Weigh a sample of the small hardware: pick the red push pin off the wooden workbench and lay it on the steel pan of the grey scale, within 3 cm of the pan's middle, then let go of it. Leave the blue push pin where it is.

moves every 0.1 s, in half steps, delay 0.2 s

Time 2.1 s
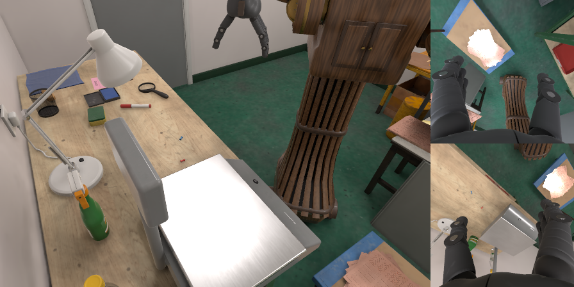C541 R521580448500600500597500475126t500425645i523574647m500574647r477574647e516512533 L658648333500600500403500525126t500576645i523426647m500426647r477426647e678618412

hold
Ri500503499r500503499
Ri500511495r500511495
Ri500517491r500517491
Ri500519489r500519489
Ri500514491r500514491
Ri500512491r500512491
Ri500509493r500509493
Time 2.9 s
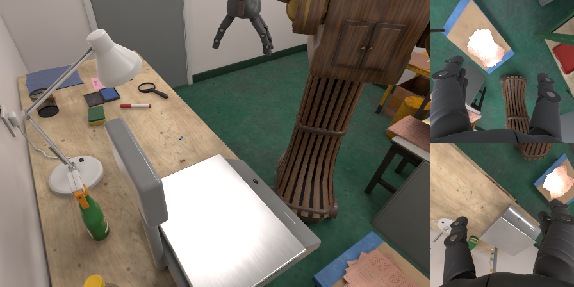C541 R521580448500600500597500475126t500425645i523591638m500574647r477591638e516512533 L658648333500600500403500525126t500576645i523426647m500426647r477426647e678618412

hold
Rt500501500i500504497m500499500r500504497
R496506499500496500500t500509500m500491500
R490514498498492499500t500512500m500488500
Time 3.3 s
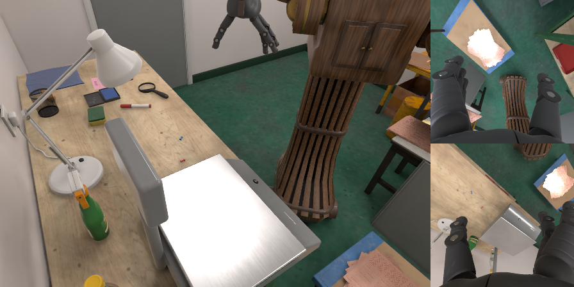C541 R521580448500600500597500475126t500424645i523601630m500574647r477601630e516512533 L658648333500600500403500525126t500576645i523426647m500426647r477426647e678618412

R484526496496486500500t500511500m500489500
R477536493496480500500t500509499m500490499 L499498502
R471546491494474498500t500508499m500489499
R468556488494468498500t500507500m500489500
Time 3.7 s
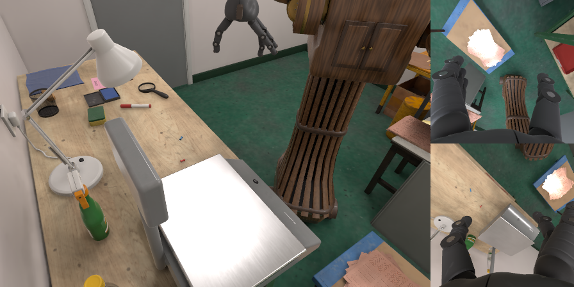C541 R518584447500600498599500483108t500436645i523603629m500561647r477603629e509520533 L658648333500600500403500525126t500576645i523426647m500426647r477426647e678618412

R466562487494464498500t500506500m500488500
R468562488494464498500t500507500m500487495
R468558488494464498500t500508500m500488492
R468558488496464500500t500509500m500487485
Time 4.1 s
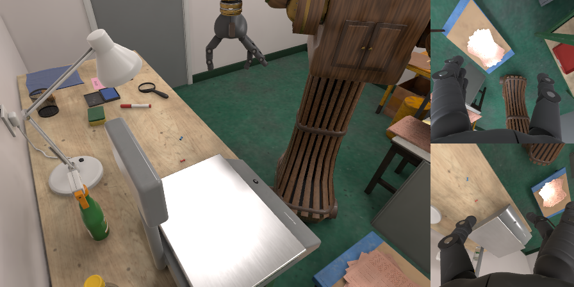C541 R511597444503600494600497508087t500443645i523603629m500548647r477603629e498543532 L658648333500600500403500525126t500576645i523426647m500426647r477426647e678618412

R470554489496466500500t500509499m500489488e479624483
R475550486496468500500t500509496m500489492e490586488
R475548486496468500500t500509492m500490497e497530492
R470550489497466501500t500509489m500489499e501526498
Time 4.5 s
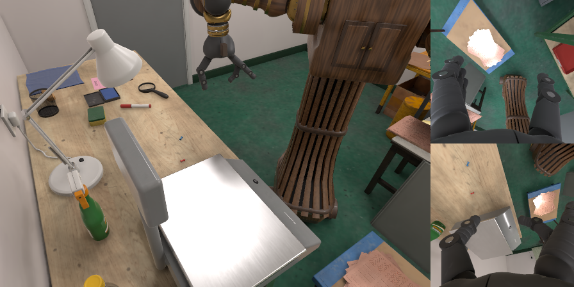C541 R505609441507599491594496534062t500452645i523603629m500531632r477603629e493567530 L658648333500600500403500525126t500576645i523426647m500426647r477426647e678618412

R468550488495466502500t500513487m500495500e501568487
R469552486495464502500t500511490m500495500e503600482
R469554486497464503500t500509494m500497500
R470552484497464503500t500507498
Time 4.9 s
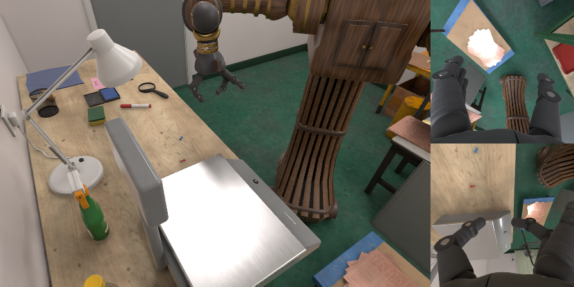C541 R498621438508599490582499557038t500466633i523603629m500522631r477603629e493580528 L658648334500600500403500525126t500576645i523426647m500426647r477426647e678618412

R473552486497464503500t500506500
R475548488498464506500t500508501
R475548486498464506500t500504499i500499501m500496498r500499501
R473548486498464506500t500501500i500500499m500499500r500500499
